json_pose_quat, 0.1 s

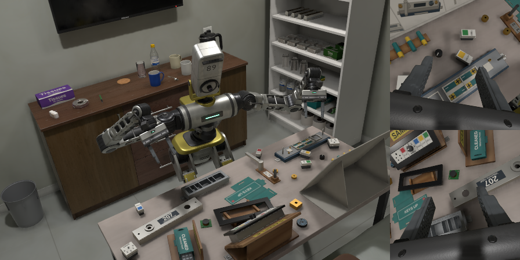R 396 -337 249, 70 16 -69, 0 -97 -23, 61. L 356 419 187, 57 -37 -74, -58 -82 -4, 63. Base. Camera 1563 -636 1084, -80 30 -52, 39 91 -9
{"right": {"position": [0.396, -0.337, 0.249], "rotation": [0.105, -0.919, 0.044, -0.377], "gripper": 0.061}, "left": {"position": [0.356, 0.419, 0.187], "rotation": [0.091, 0.885, -0.290, 0.352], "gripper": 0.063}, "base": [0.000, 0.000, 0.000]}

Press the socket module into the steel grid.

{"right": {"position": [0.415, -0.364, 0.236], "rotation": [0.062, -0.918, 0.107, -0.376]}, "left": {"position": [0.373, 0.459, 0.155], "rotation": [0.081, 0.902, -0.263, 0.334]}}
